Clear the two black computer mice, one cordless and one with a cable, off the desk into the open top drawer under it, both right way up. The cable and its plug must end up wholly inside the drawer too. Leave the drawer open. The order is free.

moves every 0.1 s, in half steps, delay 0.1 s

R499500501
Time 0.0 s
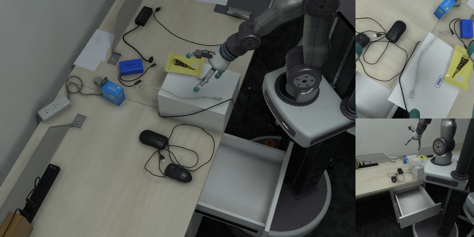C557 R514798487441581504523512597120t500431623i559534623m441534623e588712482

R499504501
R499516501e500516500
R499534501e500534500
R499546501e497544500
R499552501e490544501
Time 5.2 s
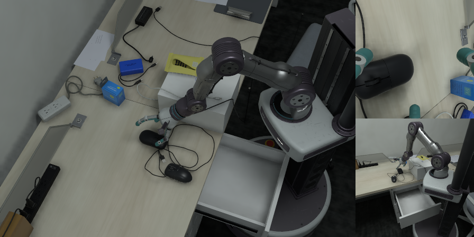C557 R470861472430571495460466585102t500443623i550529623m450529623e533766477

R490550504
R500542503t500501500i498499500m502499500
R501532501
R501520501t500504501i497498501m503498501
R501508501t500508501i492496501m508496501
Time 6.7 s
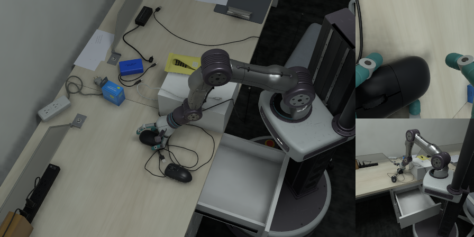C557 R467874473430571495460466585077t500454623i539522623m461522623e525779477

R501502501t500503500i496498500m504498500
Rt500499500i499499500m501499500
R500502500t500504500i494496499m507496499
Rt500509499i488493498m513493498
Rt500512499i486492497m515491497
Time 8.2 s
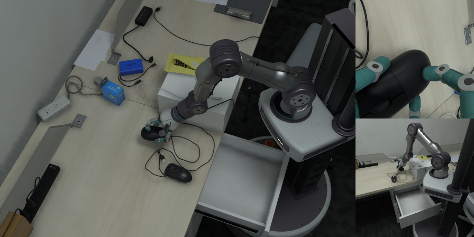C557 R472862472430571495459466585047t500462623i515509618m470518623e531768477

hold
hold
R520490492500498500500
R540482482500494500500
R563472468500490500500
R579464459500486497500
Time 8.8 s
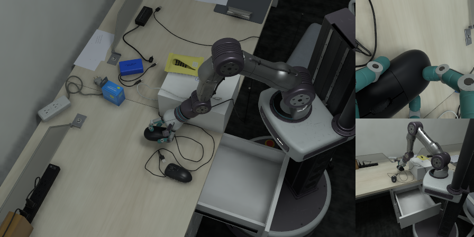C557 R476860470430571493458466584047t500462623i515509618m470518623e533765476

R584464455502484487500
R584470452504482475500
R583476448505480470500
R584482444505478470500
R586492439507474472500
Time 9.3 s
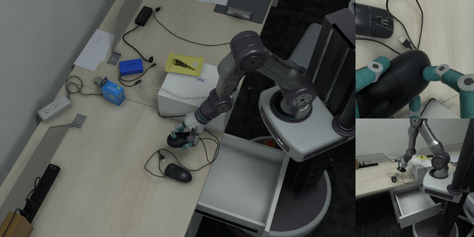C557 R497852458442580486442471576047t500462623i515509618m470518623e547752471

R586502437508472473500
R584516435509470478500t500513498i500500501m516489496
R582528432508468482500m516489496
R579544435506468486500m516489496
R573558438505468490500m516489495
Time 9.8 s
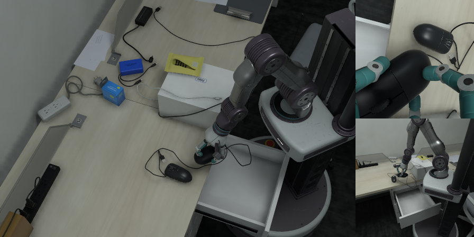C557 R520855442464591481420480556047t500462623i515509619m470517623e556749463

R564574446503472492500m515489495
R557586455503476494500m515489496
R545598469500482497500m515489496
R533604483497488503500m515489496
R521608497491494508500m515489495
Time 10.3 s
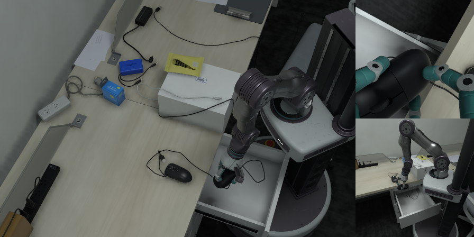C557 R535875430474594477408483535047t500461623i515509619m470517623e548765443

R514610506488500511500m515489495
R507610516484504515500m515489495
R501608521481506521500m515489495
R498602527476508525500m515489495
R496594528478510526500m515489495
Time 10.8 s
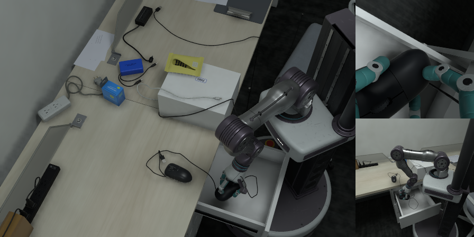C557 R537904432463587467410476537047t500461623i515509619m470517623e537805432

R496588528482510522500m515489495
R496584528488508514500m515489495
R493578525494508508500m515489495
R494566522497508503500m515488495
R497548517497506503500t500516497i498499499m518489494
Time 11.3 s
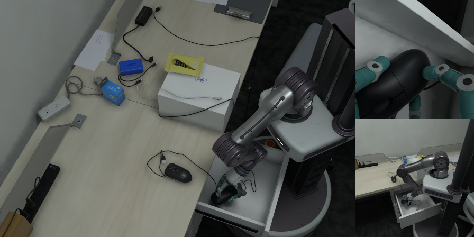C557 R535927438447575460418468548047t500461623i515509619m470517623e537839440

R498532513497504503500
R497520508497502506500
R498512504497502506500
R500506503
hold
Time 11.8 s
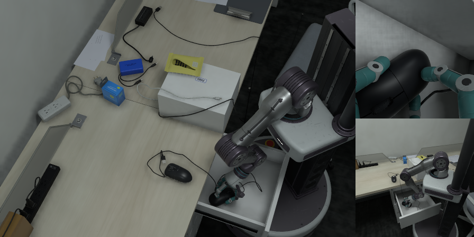C557 R534935440443571459421466552046t500462623i513508618m470517623e540848445

R500500503500500500500
hold
hold
hold
R500498500t500513498i502501502m516491496
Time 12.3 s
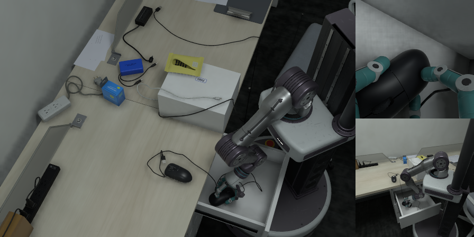C557 R534935440443571459422466552046t500462623i513508618m470517623e540848445

Rt500503500i514508505m504498500
R500496500t500491500i527515505m490506500
Rt500487500i529517503m485508500
R501496501t500486500m484509499
R500496503t500493500m491505499
Rm497502499
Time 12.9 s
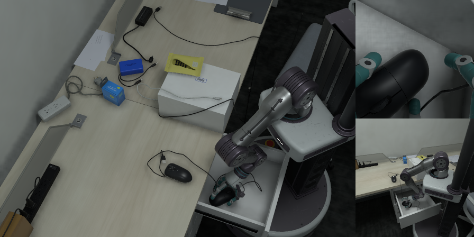C557 R534935440443571459421466552084t500450623i541524624m458524624e540848445

hold
hold
R503490500504500493500t500501500i499499500m501499500
R507476502508498488500
R514446498509494489500t500501500
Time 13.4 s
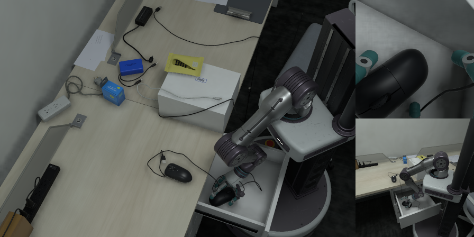C557 R535933440445574461420468551090t500448623i545526624m455526623e539846444

R517418492509490492500
R512402481510486493500
R505398468510480493500t500498500i502501500m498501500
R500400459507478502500
R495404453503476509500t500498500
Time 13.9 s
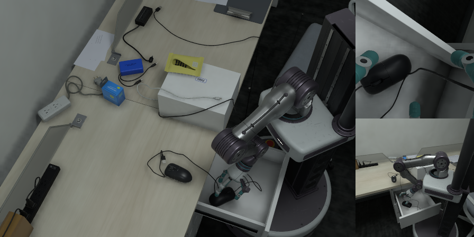C557 R538911435455581462413469538090t500448623i545526624m455526623e535824435

R491404449507474507500
R488402451515472502500
R489404461521472497500
R488406476524474494500
R482402492527476494500
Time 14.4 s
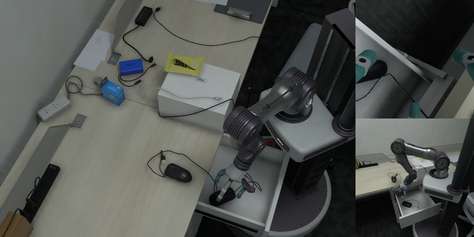C557 R536885423463585462407465511093t500447623i546526624m454527623e542787432

R473400506527478494500
R455408522527484491500
R438422536526490490500
R418442538523496489500
R402462536517502489500
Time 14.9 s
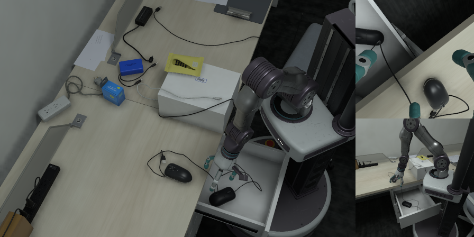C557 R526862428474594479405471489093t500447623i546526624m454527623e554755450

R394484530516504488500
R399502523515504484500
R422514516510506485500
R447518511506506492500
R471512507
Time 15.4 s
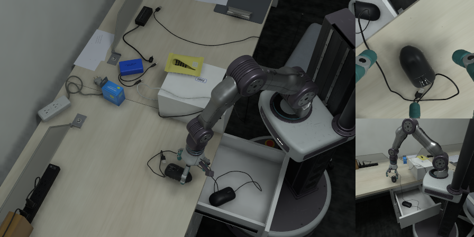C557 R503861432486599492402485490093t500447623i546526624m454527623e544760455

R491504505500500500500
hold
hold
R491506514501504499500
R485514525502506496500
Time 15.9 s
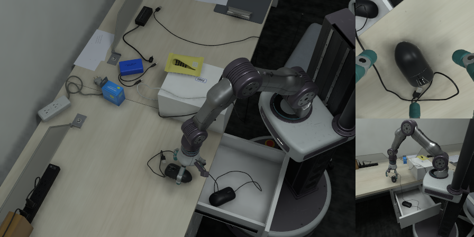C557 R500862433486599493402486490093t500447623i546526624m454527623e542763455

R482532530503508492500
R482546528505508490500
R488552519505504490500
R495548510503502494500t500502500m501499500
R500538506502500496500t500501500i499500500
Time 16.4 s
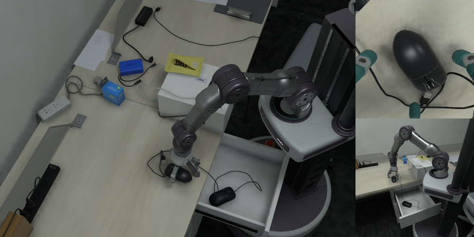C557 R496873439494600497400494495093t500447623i546526624m454527623e534771456

R503526503
R501512501
R501502501500500500500
hold
Rt500503500i498499500m502499500
Ri496498500m506497500
Rt500502500i498499500m502499500
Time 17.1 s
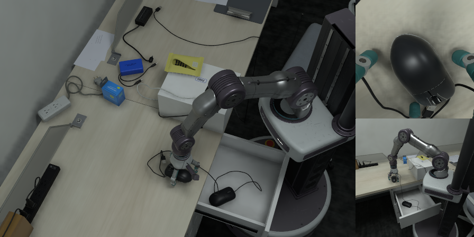C557 R497878439495600498400495495091t500448623i545526624m455526623e532776455

Rt500503500i496498500m505497500
Ri498499500m501499500
Rt500501500i496498500m505497500
Rt500501500i499500500m499500500
R500500503t500503500i495497500m505497500
Ri498499500m501500500
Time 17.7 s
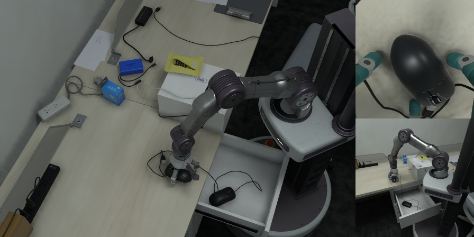C557 R497877439495600498400495495080t500452623i540523624m461523623e532776455

Ri496497500m505497500
Rt500503500i498499500m501499500
Rt500501500m503498500
Rt500505500i493496499m507496500
Rt500508499i488493498m513493498
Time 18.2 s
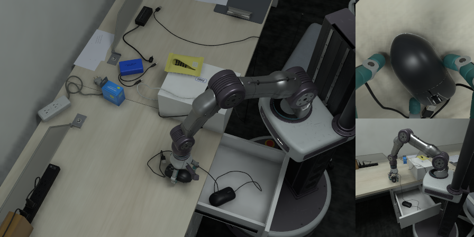C557 R496878439495600498400495495072t500456623i537521624m464521623e532776456

Rt500506499i490494498m510494498
Rt500505499i489494498m511494498
Rt500501500i498499500m501499500
Rt500504500i493496499m507496499
Rt500508499i487493498m512493498
Rt500510499i484491497m515491497
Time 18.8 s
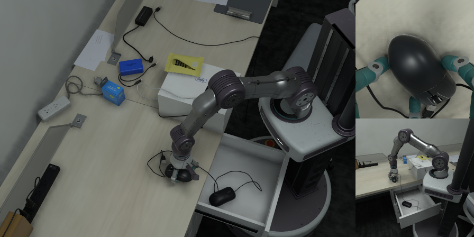C557 R496878439495600498400495495064t500463623i535520623m467519623e532776456

Ri483490496
Rm512494497
Ri484491497
Rm511495497
Rm511495498
Rt500507498m511496498
Rm511496498
R501498501m511496498
R501488501m512496498
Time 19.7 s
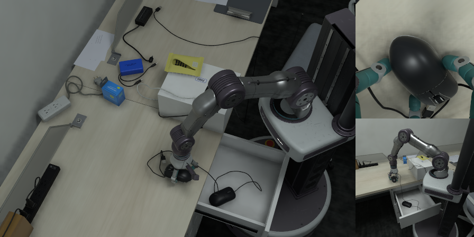C557 R496878439495600498400495495060t500466623i535520623m470517623e532776456

R503476500m512497498
R508462503m512497498
R513452505m512498498
R520452506m512498498
R522460506500498500500m512498498
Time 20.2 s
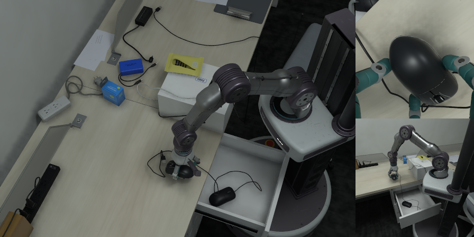C557 R498869439495600498400495495059t500466622i535520623m471517623e535770457

R517476506m512499498
Rm512499498
Rm512499498
Rm512499498
Rm512499498
R503498500t501506499m512500498
R520498498500496500500m512500498
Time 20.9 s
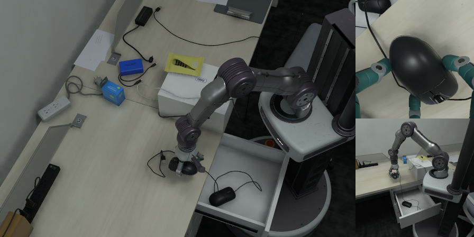C557 R501865440495600498400495494059t500466622i535520623m471517623e538765458

R541500494500490500500m512500498
R567498490500482500500m512500498
R587496488500474500500m511501498
R590496488500466500500t501506499m511501498
R580498489500464500500t501506499m512501498
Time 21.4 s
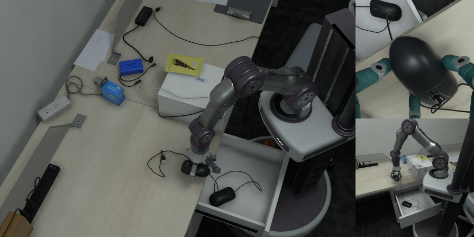C557 R514865438495600498402495482059t500466623i535520623m471517623e544760455

R565502491501462499500t501506499m512501498
R555508492501462499500t501506499m512501498
R547516492500462500500t501506499m512501498
R541520492500464500500t501506499m512501498
R536526491500464500500t501506499m512501498
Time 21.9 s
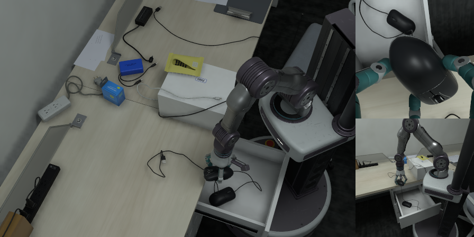C557 R531867435496600497414495449059t500466623i535520623m471517623e551757451

R531532493500462500500t501506499m511501498
R527538494500462500500t501506499m511501498
R526540495500464500500t501506499m512501498
R526544495500464500500t501506499m512501498
R524550497500462500500t501506499m512501498
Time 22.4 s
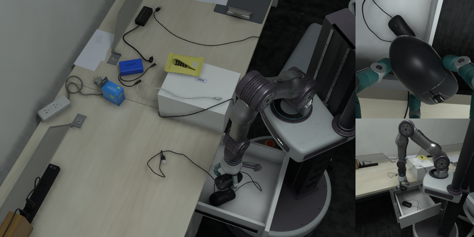C557 R539876433496600497436495423059t500466623i535520623m471517623e550763443

R525554501500462500500t501506499m511501498
R527558502500464500500t501506499m511501498
R530562505500464500500t501506499m511501498
R531566507500464500500t501506499m512501498
R532572511500464500500t501506499m512501498
